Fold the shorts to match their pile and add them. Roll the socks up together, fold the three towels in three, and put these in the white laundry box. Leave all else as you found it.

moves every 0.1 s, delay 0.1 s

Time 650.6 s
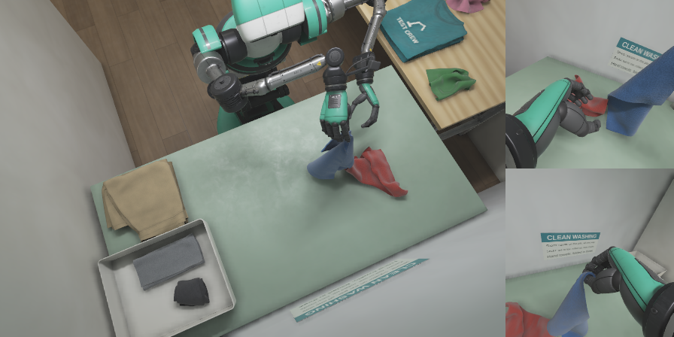C573 R565703339536584460467471410000t518546623i524559627m504553624r488549622l473551609e477704378 L594756376452554431422510562046t515483624i521422625m504423625r487422621l472420609e620733510

B461527499
B457529499
B456530499
B458530500
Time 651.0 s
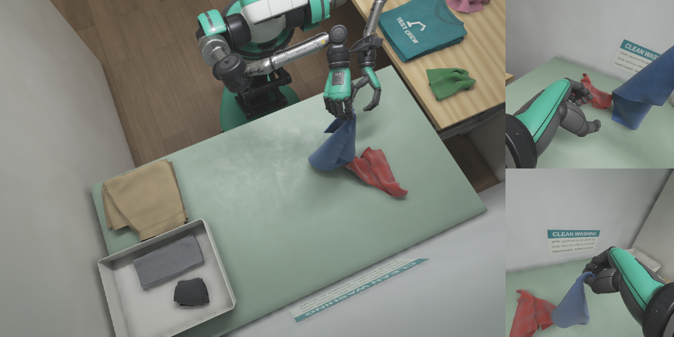C573 R569703360536584459467471410000t518546623i524559627m504553624r488549622l473551609e481704396 L598756396452554431422510562046t515483624i521422625m504423625r487422621l472420609e623733527

R499500500 B461528500
B466523500
B474518499
B484512499
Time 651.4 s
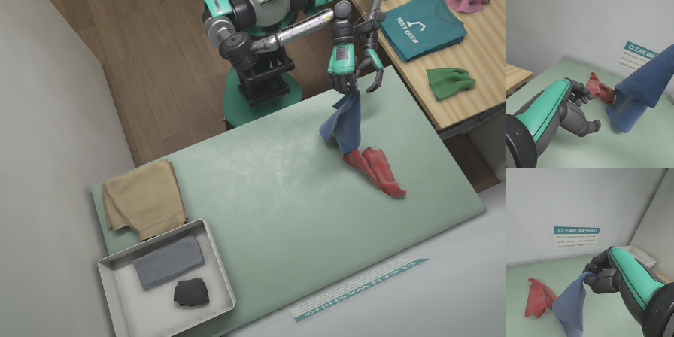C573 R574703379536584459467470410000t518546623i524559627m504553624r488549622l473551609e485704415 L602756416452553431422510562046t515483624i521422625m504423625r487422621l472420609e627733546

B493505500
hold
hold
hold
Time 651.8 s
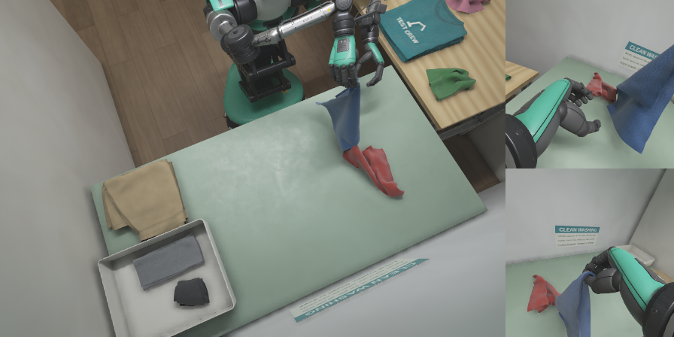C573 R574703384536584459467470410000t518546622i524559627m504553624r488549622l473551609e486704420 L603756420452554431422510562046t515483624i521422625m504423625r487422621l472420609e629733551

hold
hold
hold
hold
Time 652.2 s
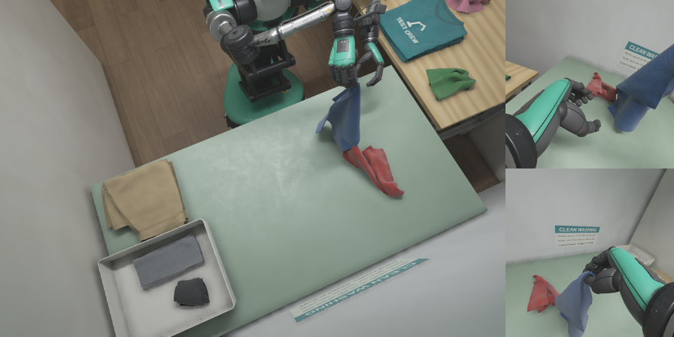C573 R574703384536584459467470410000t518546622i524559627m504553624r488549622l473551609e486704420 L603756420452554431422510562046t515483624i521422625m504423625r487422621l472420609e629733551

hold
hold
hold
hold
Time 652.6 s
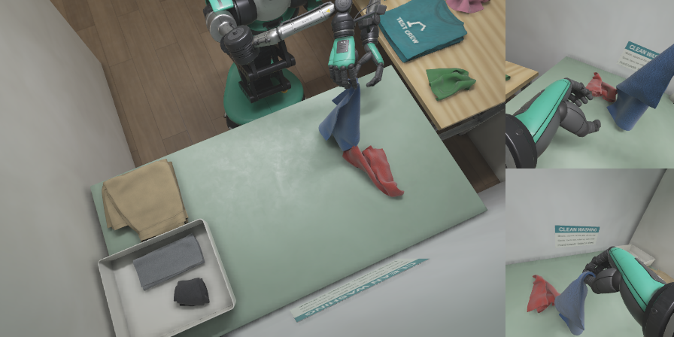C573 R574703384536584459467471410000t518546622i524559627m504553624r488549622l473551609e486704420 L603756420452554431422510562046t515483624i521422625m504423625r487422621l472420609e629733551

hold
hold
hold
hold
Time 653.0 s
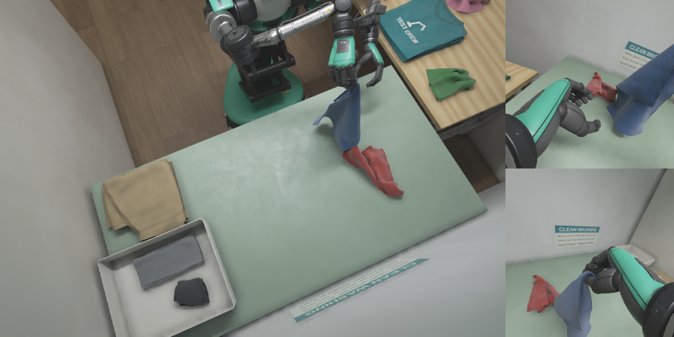C573 R574703384536584459467471410000t518546622i524559627m504553624r488549622l473551609e486704420 L603756420452554431422510562046t515483624i521422625m504423625r487422621l472420609e629733551

hold
hold
hold
hold
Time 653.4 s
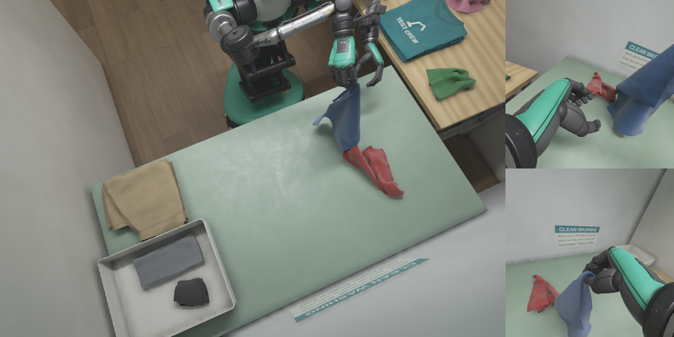C573 R574703384536584459467471410000t518546622i524559627m504553624r488549622l473551609e486704420 L603756420452554431422510562046t515483624i521422625m504423625r487422621l472420609e629733551

hold
hold
hold
hold
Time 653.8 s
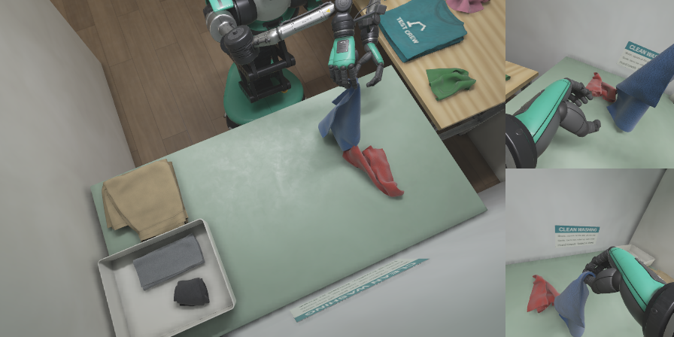C573 R574703384536584459467471410000t518546622i524559627m504553624r488549622l473551609e486704420 L603756420452554431422510562046t515483624i521422625m504423625r487422621l472420609e629733551

hold
hold
hold
hold
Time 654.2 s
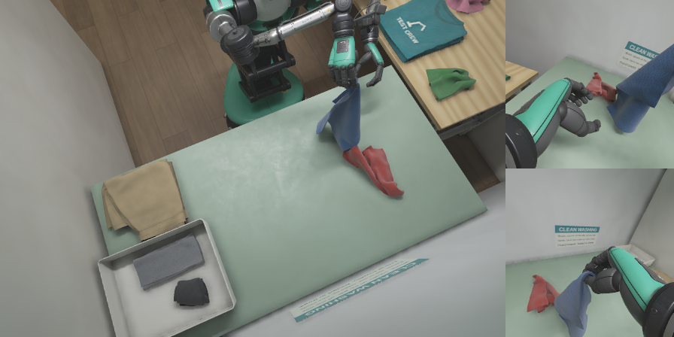C573 R574703384536584459467471410000t518546622i524559627m504553624r488549622l473551609e486704420 L603756420452554431422510562046t515483624i521422625m504423625r487422621l472420609e629733551

hold
hold
hold
hold
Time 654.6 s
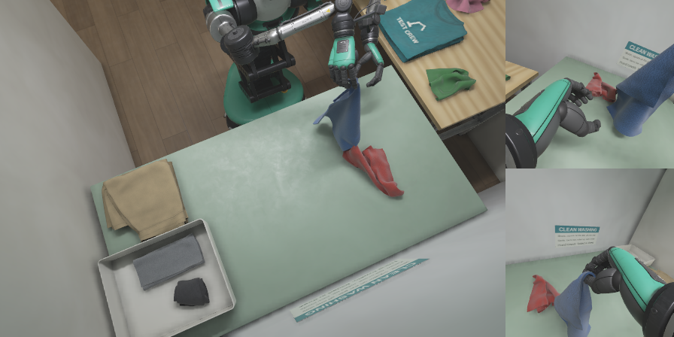C573 R574703384536584459467471410000t518546622i524559627m504553624r488549622l473551609e486704420 L603756420452554431422510562046t515483624i521422625m504423625r487422621l472420609e629733551

hold
hold
hold
hold
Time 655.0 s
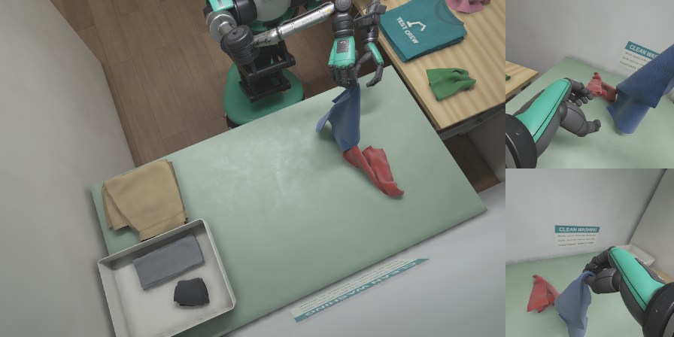C573 R574703384536584459467471410000t518546622i524559627m504553624r488549622l473551609e486704420 L603756420452554431422510562046t515483624i521422625m504423625r487422621l472420609e629733551

hold
hold
hold
hold
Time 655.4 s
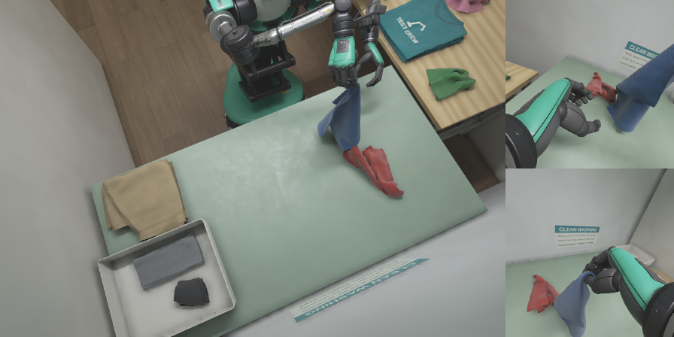C573 R574703384536584459467471410000t518546622i524559627m504553624r488549622l473551609e486704420 L603756420452554431422510562046t515483624i521422625m504423625r487422621l472420609e629733551

hold
hold
hold
hold
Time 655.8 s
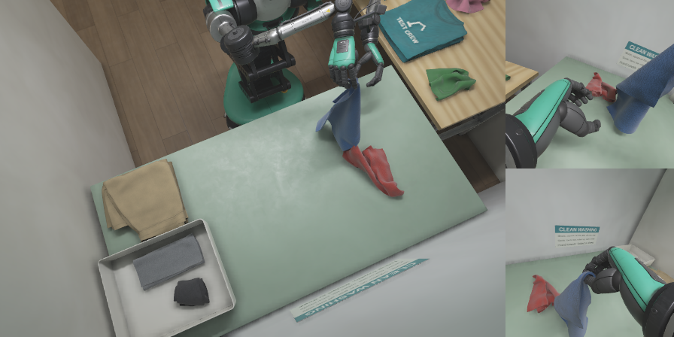C573 R574703384536584459467471410000t518546622i524559627m504553624r488549622l473551609e486704420 L603756420452554431422510562046t515483624i521422625m504423625r487422621l472420609e629733551

hold
hold
hold
hold
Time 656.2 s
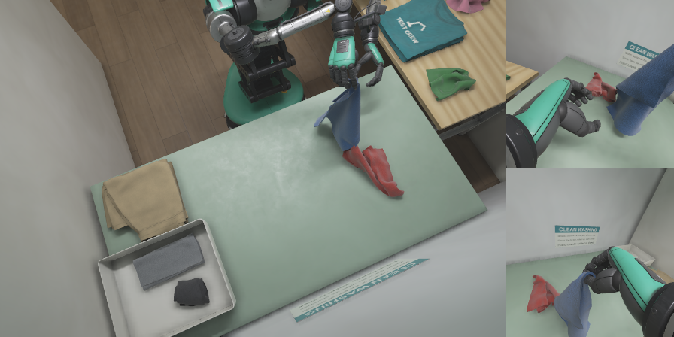C573 R574703384536584459467471410000t518546622i524559627m504553624r488549622l473551609e486704420 L603756420452554431422510562046t515483624i521422625m504423625r487422621l472420609e629733551

hold
hold
hold
hold
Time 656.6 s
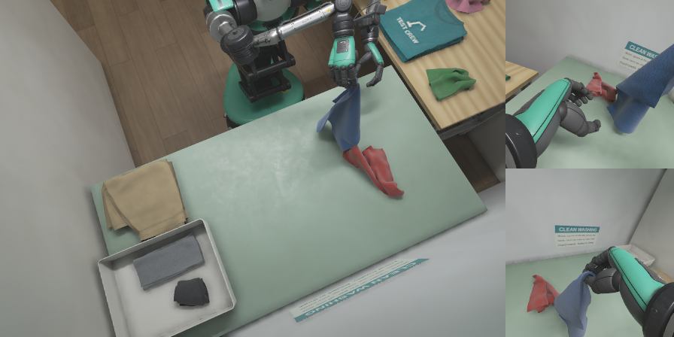C573 R574703384536584459467471410000t518546622i524559627m504553624r488549622l473551609e486704420 L603756420452554431422510562046t515483624i521422625m504423625r487422621l472420609e629733551

hold
hold
hold
hold
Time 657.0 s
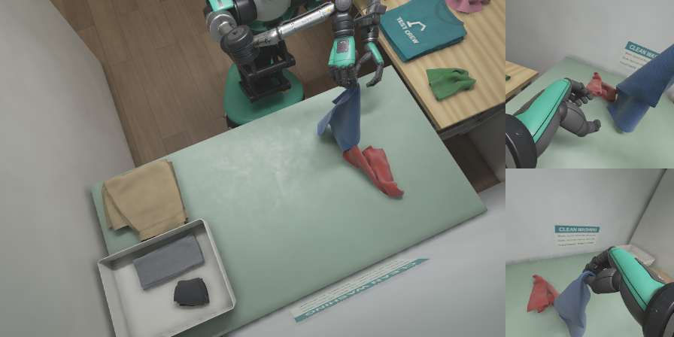C573 R574703384536584459467471410000t518546622i524559627m504553624r488549622l473551609e486704420 L603756420452554431422510562046t515483624i521422625m504423625r487422621l472420609e629733551

hold
hold
hold
hold
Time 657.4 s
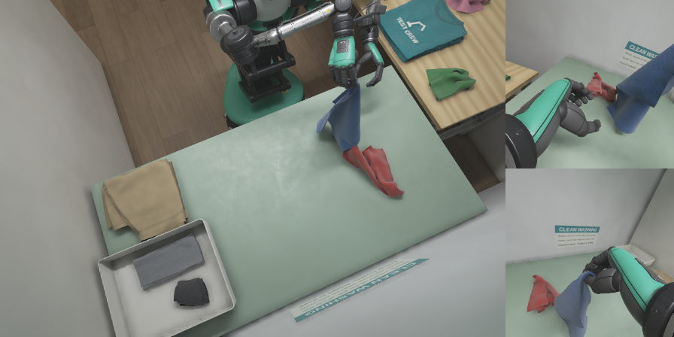C573 R574703384536584459467471410000t518546622i524559627m504553624r488549622l473551609e486704420 L603756420452554431422510562046t515483624i521422625m504423625r487422621l472420609e629733551

hold
hold
hold
hold
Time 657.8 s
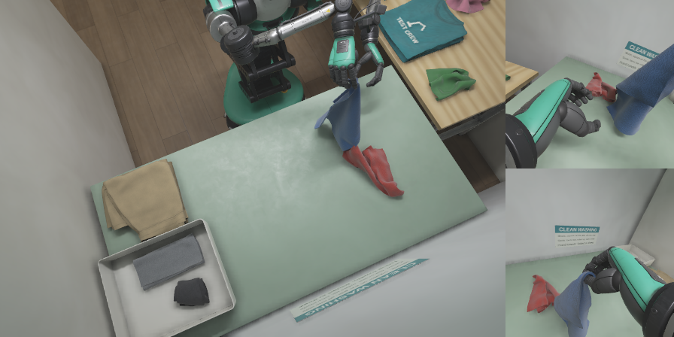C573 R574703384536584459467471410000t518546622i524559627m504553624r488549622l473551609e486704420 L603756420452554431422510562046t515483624i521422625m504423625r487422621l472420609e629733551

L495503496504503497500t500497500i500503500m500503500r500503500l500503500
L490507492508505493500t500495500i500502500m500501500
L486509489511506492500t501486498i500506500m500503499
L485508489511506492500t500499500i500500501m500501500
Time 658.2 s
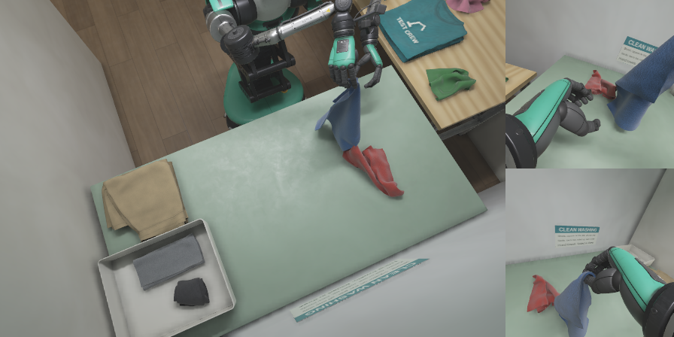C573 R574703384536584459467470410000t518546622i524559627m504553624r488549622l473551609e486704420 L601758419452559436425510566041t515481624i521424625m504424625r487425621l472422609e630734548

L483506490510507492500t500504500i500500501
L482505491510507491500i500499500
L480503490510507491500
L480501490510506492500
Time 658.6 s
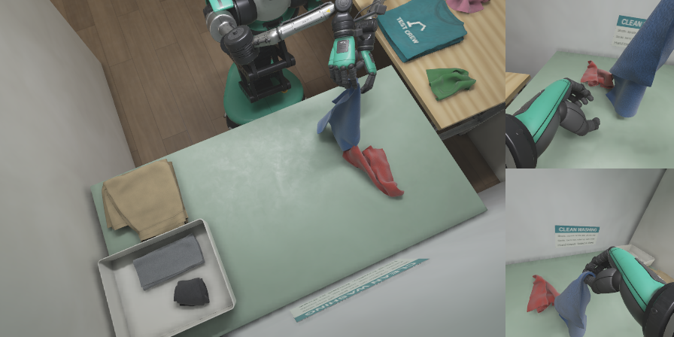C573 R574703384536584459467471410000t518546622i524559627m504553624r488549622l473551609e486704420 L595761415453572448432508573039t515479624i521425626m504425625r487425621l472423609e633740535

L487500494507504495500e501512474
Le499514488
Le498517496
Le497519496
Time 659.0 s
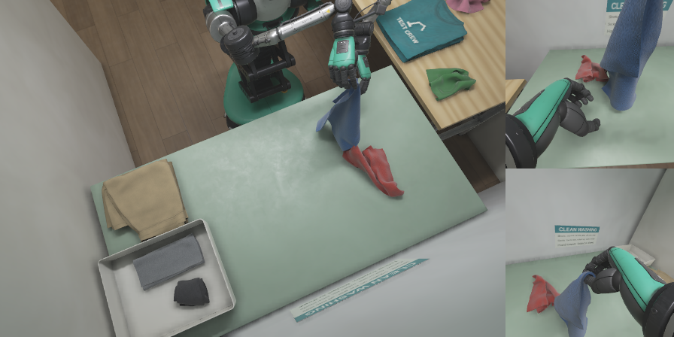C573 R574703383536584459467471410000t518546622i524559627m504553624r488549622l473551609e486704420 L589762412457581461438505578040t515481624i521426625m504425625r487425621l472423609e634745525

Le496522495
Le495524493
Le493527492
Le491530491
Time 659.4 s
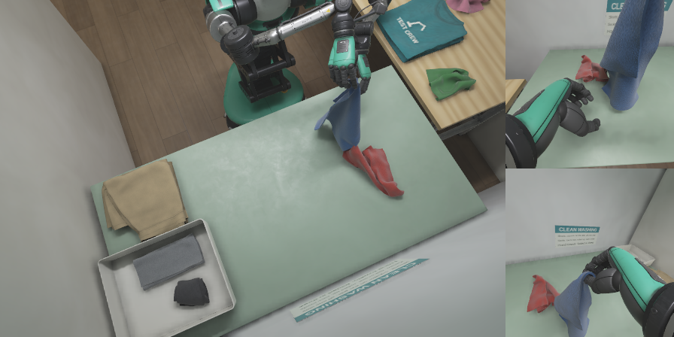C573 R574703384536584459467471410000t518546622i524559627m504553624r488549622l473551609e486704420 L589762413457581461438505578040t515481624i521426625m504425625r487425621l472423609e633754523

L500499500e488532489
Le486534487
L500499500e483535485
Le479536484
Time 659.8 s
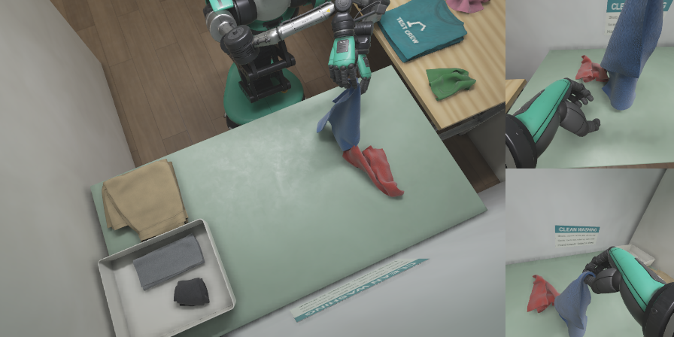C573 R574703384536584459467471410000t518546622i524559627m504553624r488549622l473551609e486704420 L589762413457581461438505579040t515481624i521426625m504425625r487425621l472423609e628767518

L500499500l500501500e476536482
L493500498500497500500t500498500i500501500r500501500e480525480
L481500495501494500500t501491499i500504499m500502499e490509478
L470499493501492500500t500497500i500501500m500501500e494499473
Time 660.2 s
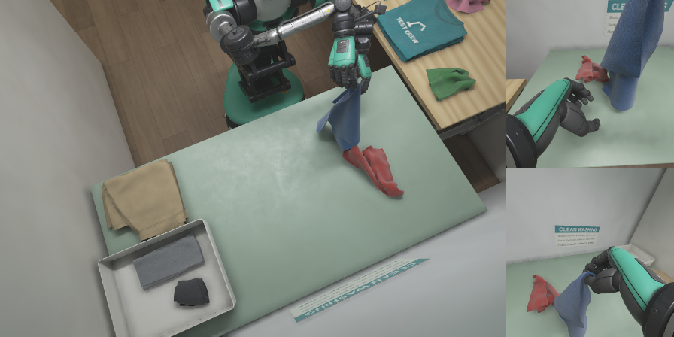C573 R574703384536584459467471410000t518546622i524559627m504553624r488549622l473551609e486704420 L588762412457581461437504578040t515481624i521426625m504425625r487426621l472423609e619780511

L464499493501492500500t500492499i500504500m500503500
L462499494501492501500t499504501i500499501m500500501
L463499495502492501500
L469499496502492501500
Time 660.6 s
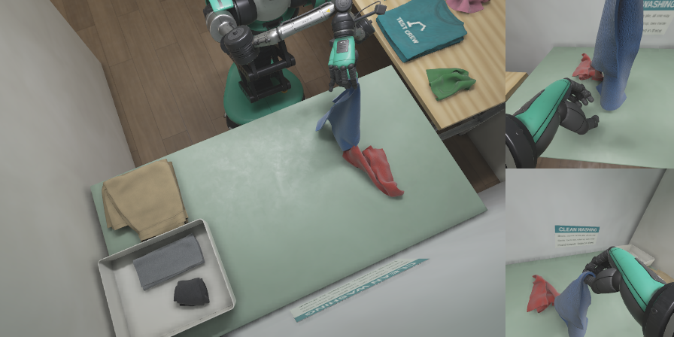C573 R574703384536584459467471410000t518546622i524559627m504553624r488549622l473551609e486704420 L575762409461582457429503570031t515474623i521429625m504427625r487426621l472424609e616780499

L477499497502492501500
L485499498499491502500
L491499499495488503500
L495498500492486503500
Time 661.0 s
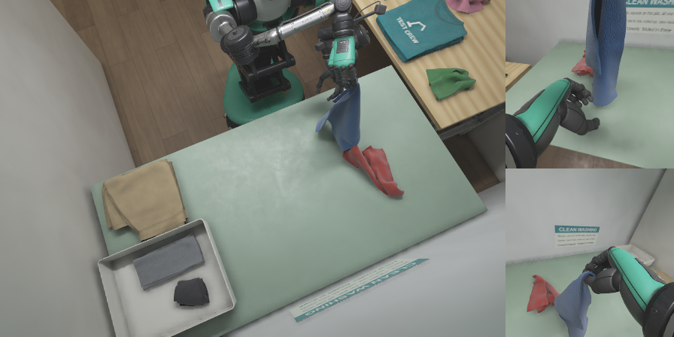C573 R574703384536584459467471410000t518546622i524559627m504553624r488549622l473551609e486704420 L565762408465582454421501561037t515479624i521427626m504427626r487426621l472424609e609780488

L497497501491485503500
L496496500491485504500
L497495499491485504500
L497494499491486503500
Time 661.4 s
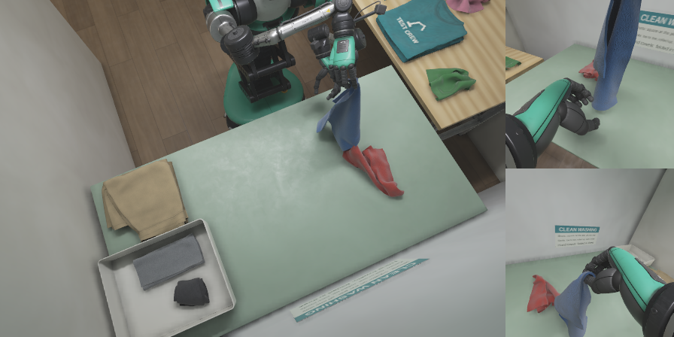C573 R574703384536584459467471410000t518546622i524559627m504553624r488549622l473551609e486704420 L563761407473574438410503543037t515479624i521427626m504427626r487426621l472424609e606782486

L498493498491486503500e474515492
L498493498491485503500e450531495
L499494499492484504500e444532498
L499494499492484504500e456520498
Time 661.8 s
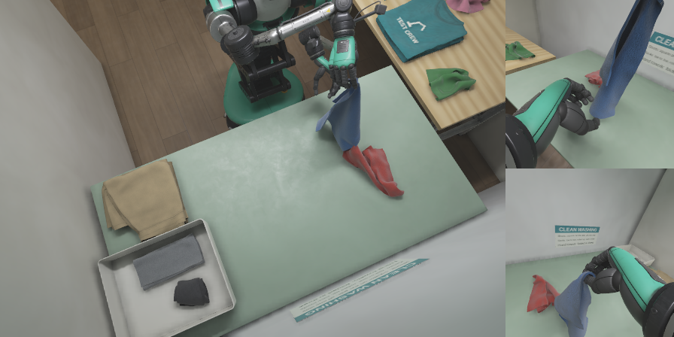C573 R574703384536584459467471410000t518546622i524559627m504553624r488549622l473551609e486704420 L563758406482565426404503526037t515479624i521427626m504427626r487426621l472424609e594789482

L499494499491485503500e467512497
L500494499491485502500e474507497
L501493498492486500500e480504496
L502492498492487499500e485500496
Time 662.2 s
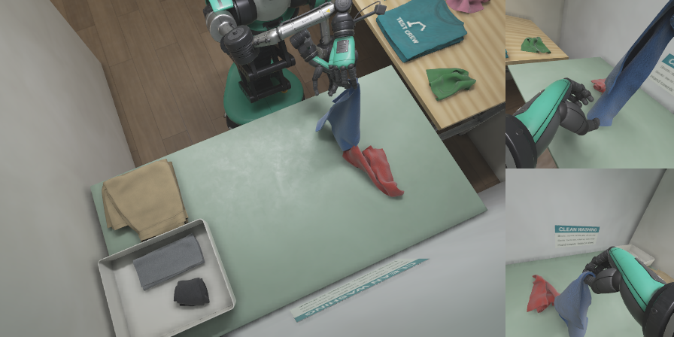C573 R574703384536584459467471410000t518546622i524559627m504553624r488549622l473551609e486704420 L563755405496555417400500505037t515479624i521427626m504427626r487426621l472424609e579795481

L503492499493488498500e487500496
L506491499493487498500e489499495
L506491498492487498500e490498494
L506491498492487499500e491498495
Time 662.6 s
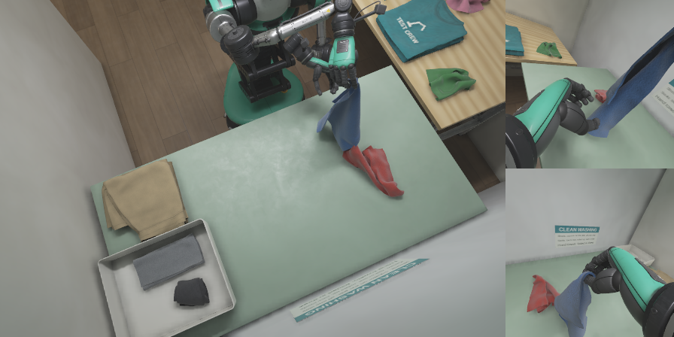C573 R574703384536584459467471410000t518546622i524559627m504553624r488549622l473551609e486704420 L565751404515545412401502484037t515479624i521427626m504427626r487426621l472424609e574795479

L506492497492488499500e491497495
L506494497493488499500e492497495
L505496496493488498500e492497494
L504497494494490499500e495496494
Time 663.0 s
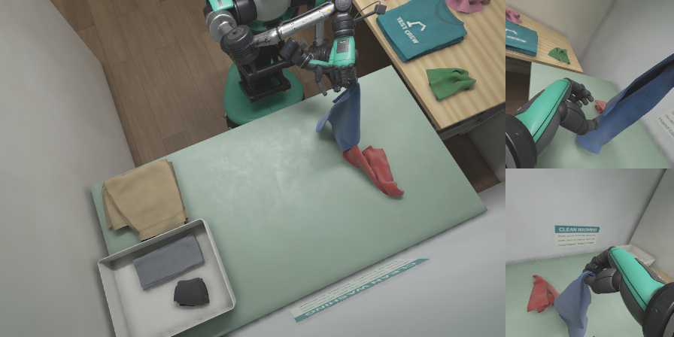C573 R574703384536584459467471410000t518546622i524559627m504553624r488549622l473551609e486704420 L568748403530536411405501469037t515479624i521427626m504427626r487426621l472424609e570794477

L504499492e500496495
L505499490e505495495
L506499489e507495495
L506499487e509493493
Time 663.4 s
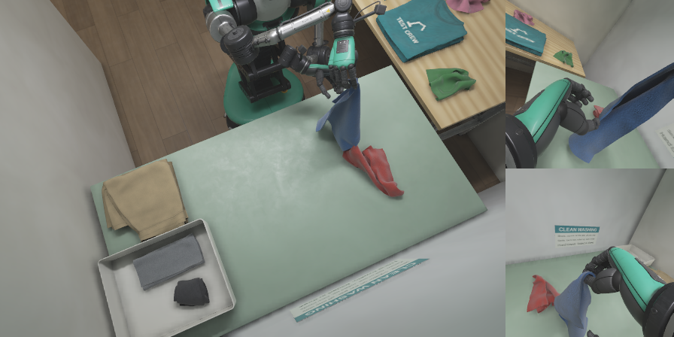C573 R574703384536584459467471410000t518546622i524559627m504553624r488549622l473551609e486704420 L570747400540530413409500458037t515479624i521427626m504427626r487426621l472424609e570792475

L506500486e512491492
L506499485e513489492
L506499484e510490493
L505499488
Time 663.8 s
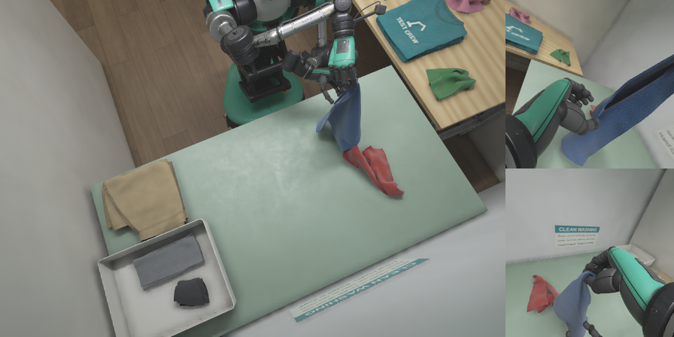C573 R574703383536584459467471410000t518546622i524559627m504553624r488549622l473551609e486704420 L573746394540530413409500458037t515479624i521427626m504427626r487426621l472424609e574788472

L503500494
hold
hold
hold
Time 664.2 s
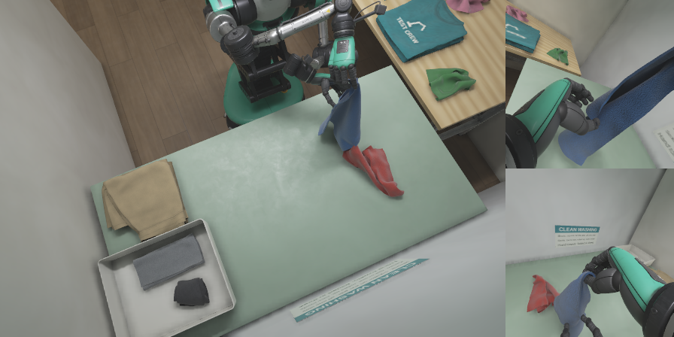C573 R574703384536584459467471410000t518546622i524559627m504553624r488549622l473551609e486704420 L575746390540530413409500458037t515479624i521427626m504427626r487426621l472424609e575787471

hold
hold
hold
hold
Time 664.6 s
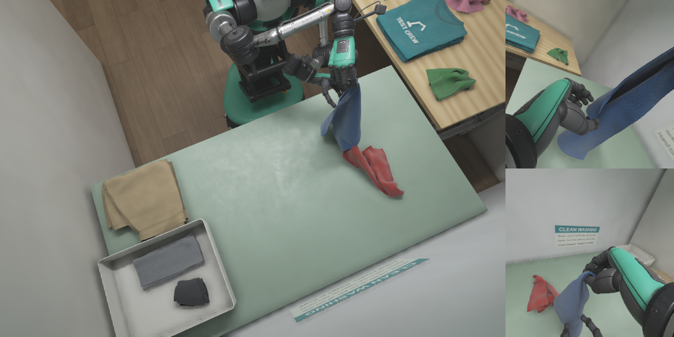C573 R574703384536584459467471410000t518546622i524559627m504553624r488549622l473551609e486704420 L575746390540530413409500458037t515479624i521427626m504427626r487426621l472424609e575787471

hold
hold
hold
hold
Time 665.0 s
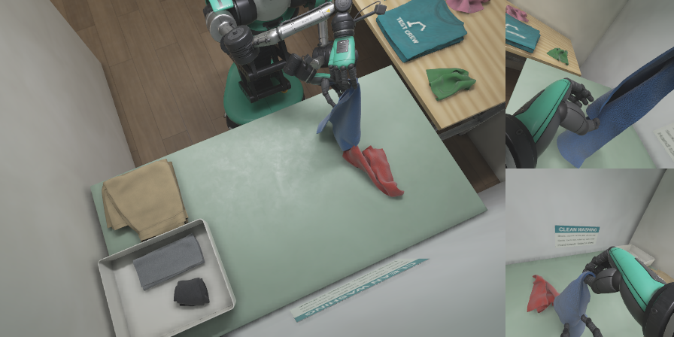C573 R574703384536584459467471410000t518546622i524559627m504553624r488549622l473551609e486704420 L575746390540530413409500458037t515479624i521427626m504427626r487426621l472424609e575787471

hold
hold
hold
hold
